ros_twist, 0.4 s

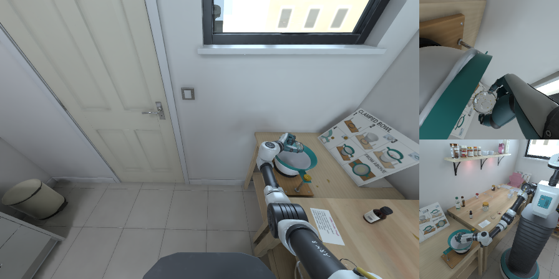R 617 -474 194, -11 -98 -18, 99 -11 0, 35, tips 15 12 124, 15 78 125, 7 45 63, -10 43 56, -22 42 51. Base. Head 0 41. Camera 78 -4 719, 75 0 -66, 0 -100 0

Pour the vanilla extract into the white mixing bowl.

twist: {linear: {x: -0.005, y: -0.020, z: 0.008}, angular: {x: 0.64, y: -0.12, z: -0.26}}
gripper: {position: 0.020}
thumb: {thumb_x: 0.000, thumb_y: 0.000, thumb_z: 0.000}
index: {index_x: 0.000, index_y: 0.000, index_z: 0.000}
middle: {middle_x: 0.000, middle_y: 0.000, middle_z: 0.000}
ring: {ring_x: 0.000, ring_y: 0.000, ring_z: 0.000}
little: {little_x: 0.000, little_y: 0.000, little_z: 0.000}
cmd_vel: {linear: {x: 0.000, y: 0.000}, angular: {z: 0.000}}
head: {pan: 0.00, tilt: 0.00}
